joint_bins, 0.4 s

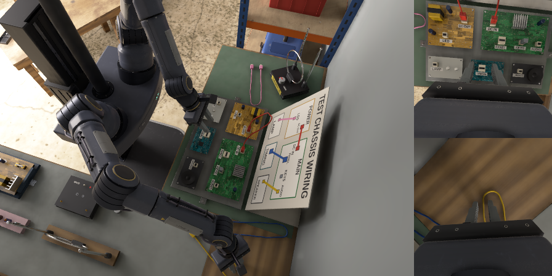R joints 30 62 21 57 -67 43 -127, 675 -461 13, 35 -28 -89, -62 -78 0, 22. L joints -53 44 -17 111 135 -27 78, 437 -32 113, 41 0 -91, 0 -100 0, 40. Torso joints 515. Base. Camera 615 -510 1029, -16 41 -90, 95 31 -3

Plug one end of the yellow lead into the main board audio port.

128 128 128 128 128 128 128 1 128 128 128 128 128 128 128 92 128 128 128 128
